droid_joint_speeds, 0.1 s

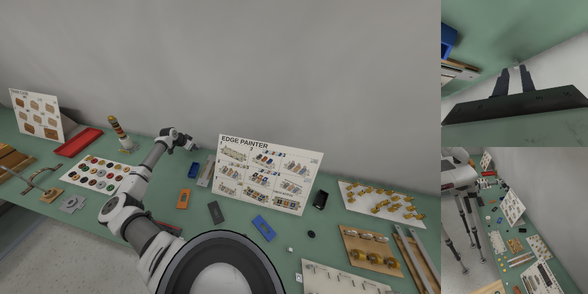R joints -65 68 85 78 94 60 33, 871 160 52, 44 -37 -82, 65 76 0, 24. Torso joints 676. Base. Head 0 46. Camera 251 0 689, 70 0 -72, 0 -100 0

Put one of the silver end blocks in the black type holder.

[-0.13, -0.11, 0.07, 0.21, 0.28, -0.29, -0.46, 0.78, 0.000, 0.000, 0.000, 0.00, 0.00, 0.00]
